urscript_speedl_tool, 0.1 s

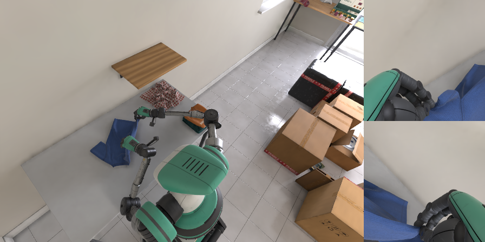R -196 1129 825, -41 91 12, -86 -43 28, 0, tips 13 49 120, 25 54 125, 4 58 126, -13 50 122, -28 52 109. L -217 1055 573, -39 88 26, 73 47 -49, 0, tips 17 -53 119, 25 -55 125, 4 -55 124, -13 -51 122, -27 -52 109. Base. Camera 1225, 9 80 59, 99 -11 0

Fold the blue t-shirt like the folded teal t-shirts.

speedl(in_tool([-0.003, -0.011, 0.010, 0.03, 0.02, 0.02]), a=5) # right
rq_move(255) # right
set_thumb([0.000, 0.000, 0.000]) # right
set_index([0.000, 0.000, 0.000]) # right
set_middle([0.000, 0.000, 0.000]) # right
set_ring([0.000, 0.000, 0.000]) # right
set_little([0.000, 0.000, 0.000]) # right
speedl(in_tool([0.009, 0.017, 0.007, -0.07, 0.00, -0.02]), a=5) # left
rq_move(255) # left
set_thumb([0.000, 0.000, 0.000]) # left
set_index([0.000, 0.000, 0.000]) # left
set_middle([0.000, 0.000, 0.000]) # left
set_ring([0.000, 0.000, 0.000]) # left
set_little([0.000, 0.000, 0.000]) # left
set_base([0.000, 0.000, 0.00])
